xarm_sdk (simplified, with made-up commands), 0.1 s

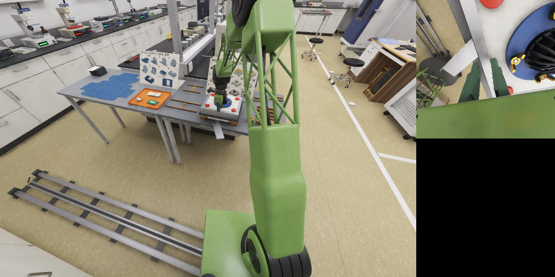R 812 198 105, 2 0 -100, 98 -21 2, 22. Base. Head 5 49. Camera 18 202 704, 66 6 -75, 9 -100 0
arm.set_servo_cartesian([812.4, 197.8, 105.3, 179.1, 0.1, 78.0])
arm.set_gripper_position(182)
base.move(0.0, 0.0, 0.0)
head.move(5.2, 48.7)

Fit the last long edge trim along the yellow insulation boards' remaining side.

arm.set_servo_cartesian([812.0, 197.8, 135.3, 178.9, 0.0, 78.0])
